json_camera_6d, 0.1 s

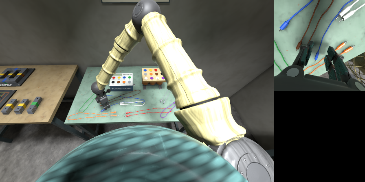R -264 118 852, -3 61 79, 60 64 -47, 46. Base. Head -16 53. Camera 809, 0 -60 -80
{"arm": {"position": [-0.264, 0.118, 0.852], "rotation": [0.796, -0.467, 0.386, 0.605, 0.641, -0.472], "gripper": 0.046}, "base": [0.000, 0.000, 0.000], "head": [-0.279, 0.924]}

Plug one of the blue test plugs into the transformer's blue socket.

{"arm": {"position": [-0.264, 0.122, 0.857], "rotation": [0.801, -0.457, 0.386, 0.598, 0.641, -0.481], "gripper": 0.016}, "base": [0.000, 0.000, 0.000], "head": [-0.278, 0.924]}
